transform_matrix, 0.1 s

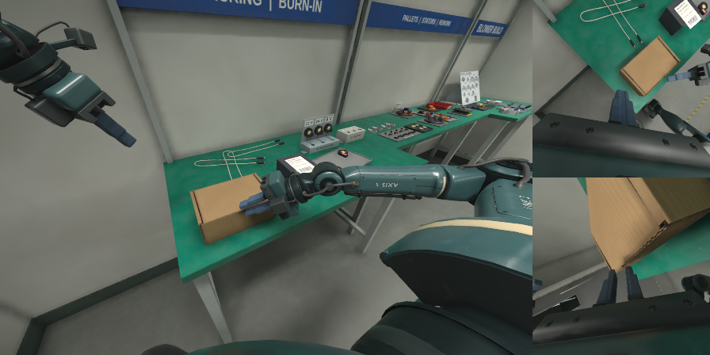R 417 -153 102, 47 73 -49, -30 -39 -87, 17. L 522 45 291, 26 -37 -89, -82 -57 0, 0. Base. Head -28 36. Camera 107 -42 431, 72 -39 -58, -47 -88 0
right matrix: 0.833 -0.299 0.466 0.417 -0.552 -0.394 0.735 -0.153 -0.036 -0.869 -0.494 0.102; gripper: 0.017
left matrix: 0.504 -0.824 0.257 0.522 -0.736 -0.566 -0.371 0.045 0.452 -0.002 -0.892 0.291; gripper: 0.000
base: 0.000 0.000 0.000
head: -0.494 0.620

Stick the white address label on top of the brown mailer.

right matrix: 0.754 -0.346 0.559 0.425 -0.643 -0.215 0.735 -0.179 -0.133 -0.913 -0.385 0.102
left matrix: 0.504 -0.824 0.258 0.522 -0.736 -0.566 -0.371 0.045 0.452 -0.002 -0.892 0.291
head: -0.492 0.620
